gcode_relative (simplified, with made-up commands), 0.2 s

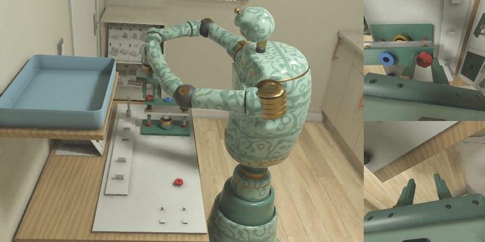R 480 -407 141, -1 -1 -100, 97 -26 0, 42. L 490 -111 177, 0 0 -100, 97 -24 0, 32. Base. Camera 474 1469 964, -7 -86 -50, -100 5 7

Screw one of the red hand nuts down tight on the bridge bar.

T2 G91 G1 X-0.4 Y0.1 Z-0.1 A-0.1 B0.0 C-0.7 S21.9
